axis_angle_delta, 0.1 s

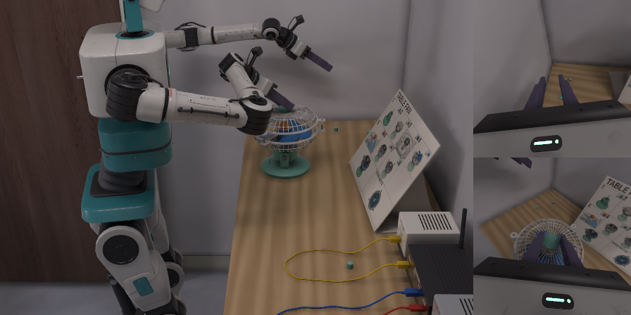R 503 181 235, 67 34 -66, 45 -89 0, 43. L 714 452 258, 79 8 -60, 10 -99 0, 34. Base. Camera 166 -1497 917, 9 89 -45, 99 -13 -5

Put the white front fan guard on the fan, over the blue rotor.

right position: 0.0 0.0 -1.1; gripper: 3.1
left position: 0.0 0.0 0.0
base: 0.0 0.0 0.0
